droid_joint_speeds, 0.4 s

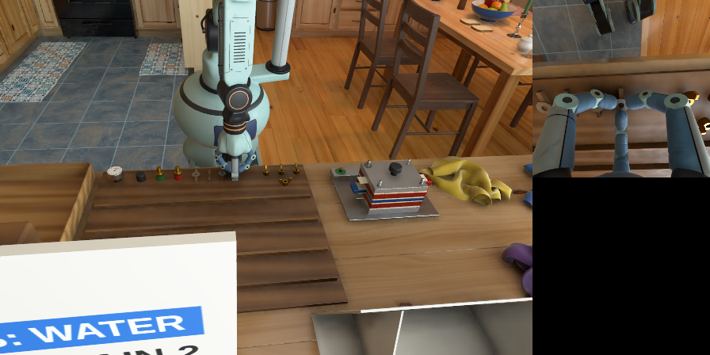R joints 14 27 145 78 2 -133, 250 -68 15, 0 0 -100, 75 66 0, 15, tips 0 -15 132, 13 8 132, -14 8 132. Torso joints 279. Base. Camera 1040 -329 681, -70 32 -63, 38 92 5

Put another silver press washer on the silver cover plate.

[-0.03, -0.22, 0.01, -2.33, 0.16, 2.34, 1.00, 0.000, -0.005, 0.001, 0.002, 0.001, 0.003, -0.003, 0.002, -0.002, -0.001, 0.000, 0.000, 0.000]
